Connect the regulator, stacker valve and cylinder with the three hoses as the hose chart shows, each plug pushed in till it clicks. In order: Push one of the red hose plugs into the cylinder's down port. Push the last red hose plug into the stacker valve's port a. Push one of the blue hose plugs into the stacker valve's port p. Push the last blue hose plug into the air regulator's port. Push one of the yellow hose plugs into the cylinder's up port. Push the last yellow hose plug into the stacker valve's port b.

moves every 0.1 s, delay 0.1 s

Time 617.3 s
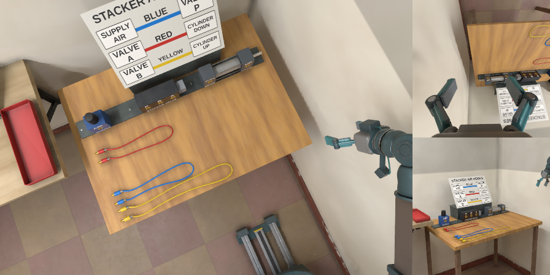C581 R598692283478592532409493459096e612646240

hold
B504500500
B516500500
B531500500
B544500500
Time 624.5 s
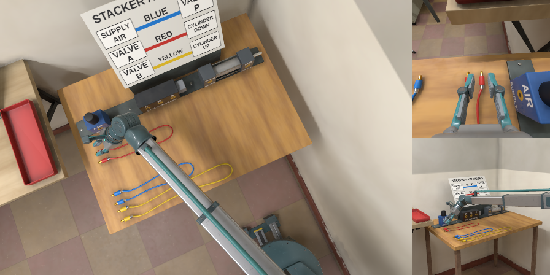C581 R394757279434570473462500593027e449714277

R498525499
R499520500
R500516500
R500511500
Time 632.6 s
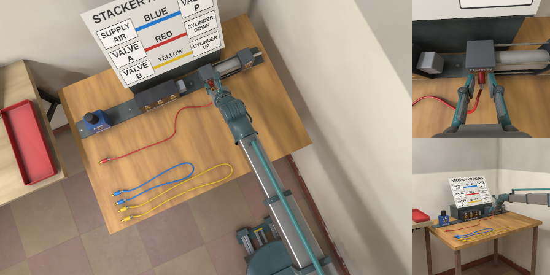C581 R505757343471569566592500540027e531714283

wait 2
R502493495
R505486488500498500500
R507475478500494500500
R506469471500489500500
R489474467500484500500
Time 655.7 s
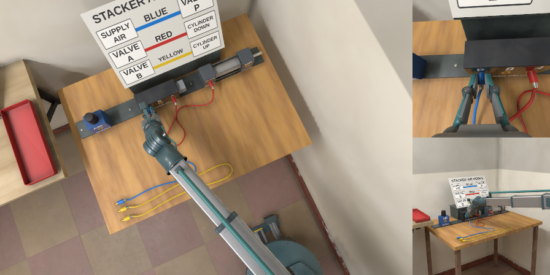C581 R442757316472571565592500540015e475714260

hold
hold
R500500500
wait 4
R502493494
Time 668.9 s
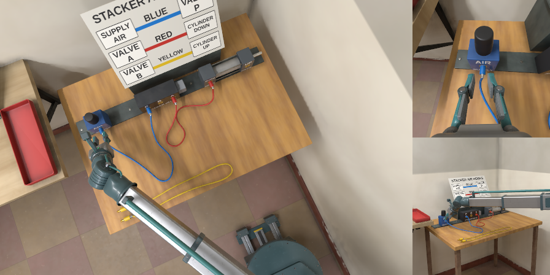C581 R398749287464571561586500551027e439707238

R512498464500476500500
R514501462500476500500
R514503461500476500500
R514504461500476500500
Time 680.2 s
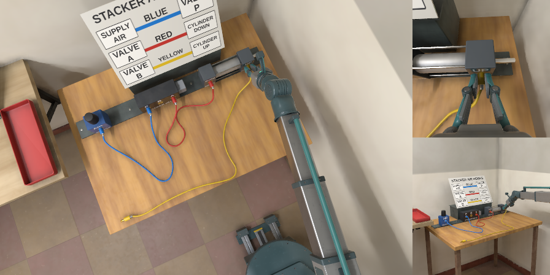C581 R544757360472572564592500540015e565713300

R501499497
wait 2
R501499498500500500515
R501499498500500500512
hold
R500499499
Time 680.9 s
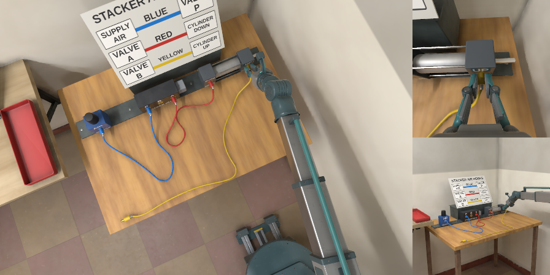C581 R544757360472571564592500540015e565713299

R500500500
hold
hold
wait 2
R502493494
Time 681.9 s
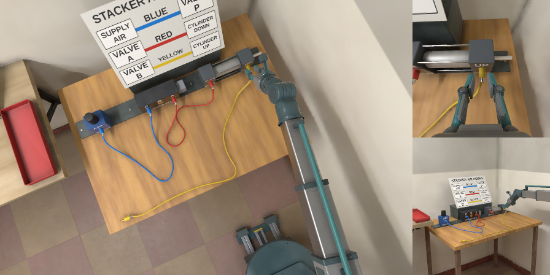C581 R545751355470571564590500543027e567709295

R472486450500485500500
R459497448500483500500
R454501447500483500500
R452502447500483500500
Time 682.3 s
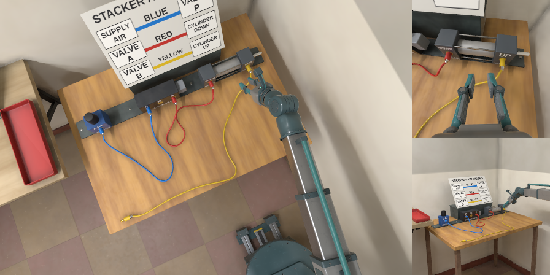C581 R536747338460571558582500558027e566704283

R452502446499483500500
R452503446499483500500
R452503446499483500500
R452502446500483500500
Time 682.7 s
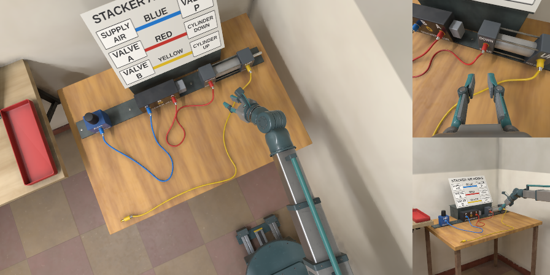C581 R520747320449572548569500573027e557704270

R453502447500483500500
R453502447500483501500
R452502447500483501500
R452502446500483500500
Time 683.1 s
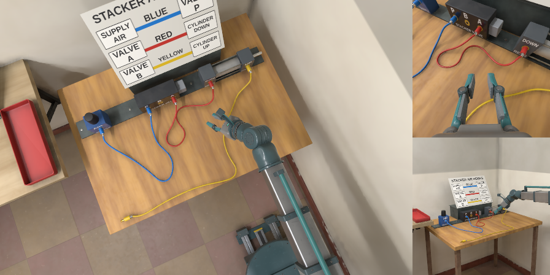C581 R504748302441571538553500585027e548705259

R452502446500483500500
R453502446500483500500
R453503446499483500500
R453503446499483500500
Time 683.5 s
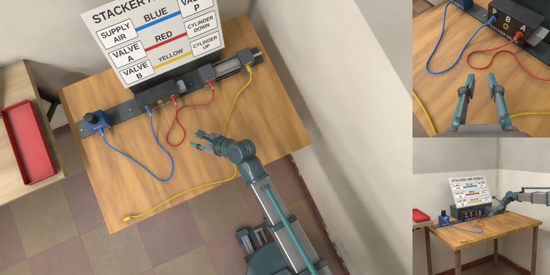C581 R487749284435572526536499593027e537705249

R453502446499483500500
R453502446500483500500
R453502446500484500500
R453503446500484501500
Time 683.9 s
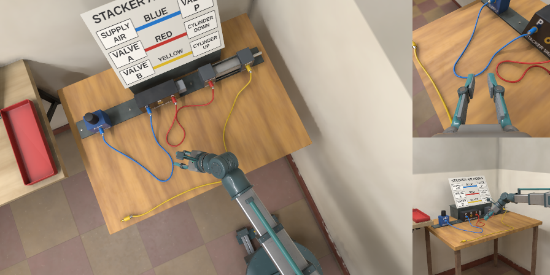C581 R471750266432572512517499599027e525706239

R453503446499483501500
R453502447499483500500
R453502447499483500500
R453502447500483500500
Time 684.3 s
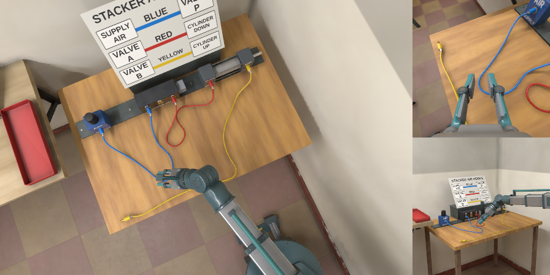C581 R455751248430572499498500600027e512706230

R454503446500483500500
R454505446500483500500
R455509447500483500500
R458514451499484500500
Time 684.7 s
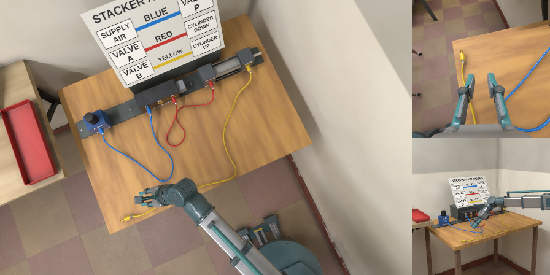C581 R439752230432572485478500598027e498707222

R462518456499485501500
R471517466499488501500
R479515476500492500500
R489509487500495500500
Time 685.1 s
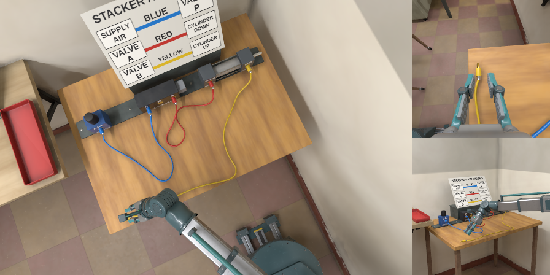C581 R427757216435572474463500593027e484712215

R495504494
hold
hold
hold
hold
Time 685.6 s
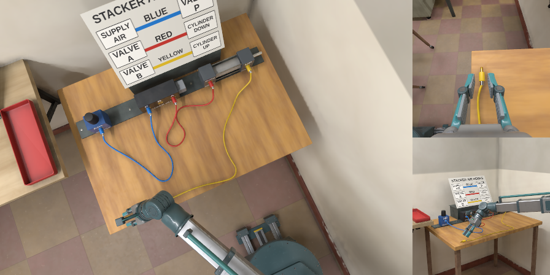C581 R425759213436572472460500592027e481714214

hold
R496506499
R493511498
R491517497
R493518497
R496518498
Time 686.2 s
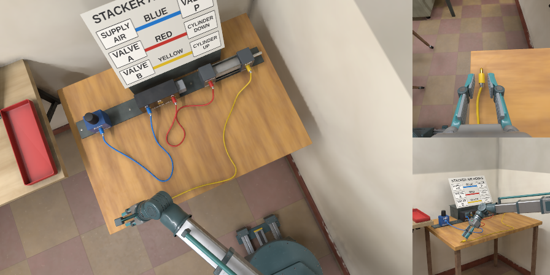C581 R423762213436572472460500592027e479717214

R499516499
R500511500
hold
hold
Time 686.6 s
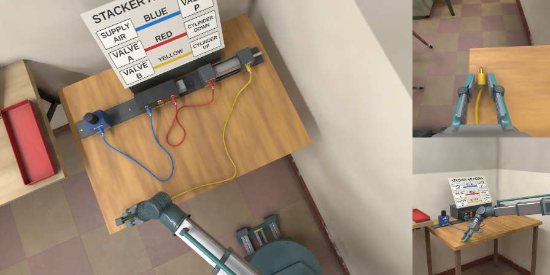C581 R422767212436572472460500592027e478721213

R500500500500500500473
R500500500
hold
hold
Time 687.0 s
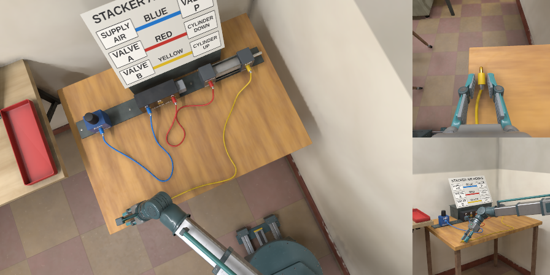C581 R422768212436572472460500592021e478722213

hold
hold
hold
hold
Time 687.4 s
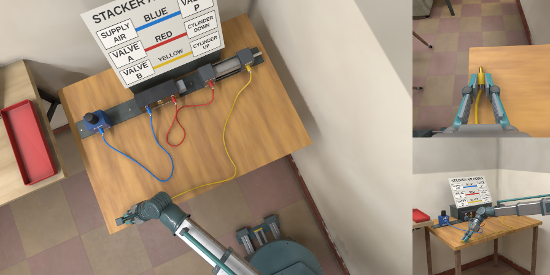C581 R422768212436572472460500592014e478722213

R500491501500501500500
R501480503500503500500
R503466508500508500500
R505458516500514500500
R510463529500520500500
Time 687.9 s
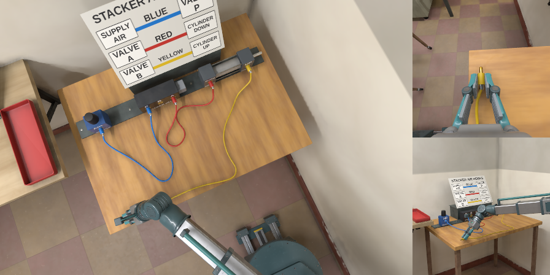C581 R423762213435572474463500593014e479717213

R515473542500523500500
R520485552500524500500
R523492558500524501500
R525497561501525500500
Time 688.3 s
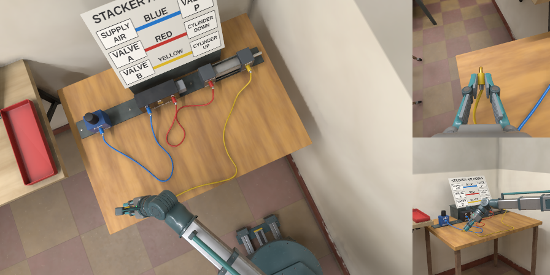C581 R427752225431572490486500599014e485708215

R525498561501525500500
R524498561500525500500
R524498560500525500500
R524499560500525500500
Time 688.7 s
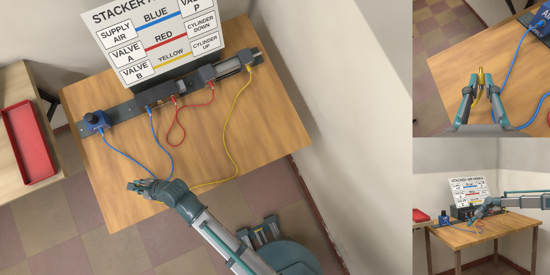C581 R435751246431572510515500599014e493707223

R525499559501525500500
R525499559501525500500
R525498559501525500500
R525498560500525500500
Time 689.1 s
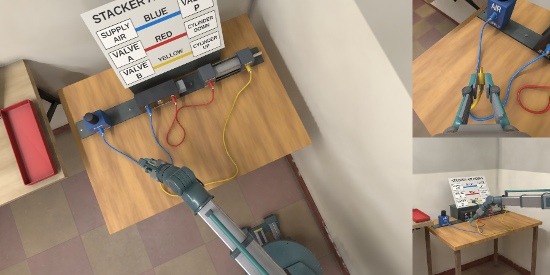C581 R444751266437572530543500590014e497707231

R525498560500525500500
R526499561500524500500
R525499561501524499500
R521502559501524499500
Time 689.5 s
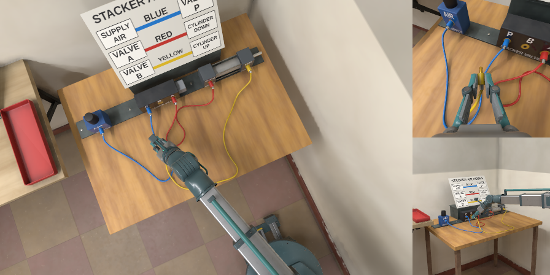C581 R452750286448572546567501575015e498706241

R516506555500523500500
R507512548500522500500
R501517542500519500500
R496518532501516500500
